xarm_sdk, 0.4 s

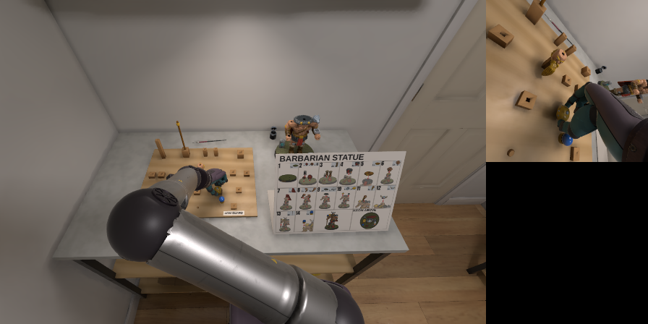R 522 240 32, -7 -25 -97, 97 -26 0, 15, tips 15 26 124, 15 67 125, 6 44 68, -10 40 61, -21 40 55. Base. Camera 20 154 759, 66 -2 -75, -3 -100 0
arm.set_servo_cartesian([522.0, 240.0, 32.4, -179.9, 14.8, 74.9])
arm.set_gripper_position(129)
arm.move_thumb(15.1, 25.7, 124.2)
arm.move_index(14.7, 67.1, 125.2)
arm.move_middle(6.4, 43.5, 68.4)
arm.move_ring(-9.6, 40.0, 60.7)
arm.move_little(-20.7, 40.1, 54.6)
base.move(0.0, 0.0, 0.0)

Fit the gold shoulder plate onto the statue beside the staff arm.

arm.set_servo_cartesian([523.1, 238.1, 55.1, -179.9, 14.8, 74.9])
arm.set_gripper_position(0)
arm.move_thumb(16.3, 45.5, 118.3)
arm.move_index(17.5, 47.3, 119.3)
arm.move_middle(6.4, 43.5, 64.5)
arm.move_ring(-9.6, 41.0, 56.8)
arm.move_little(-20.8, 40.1, 52.0)
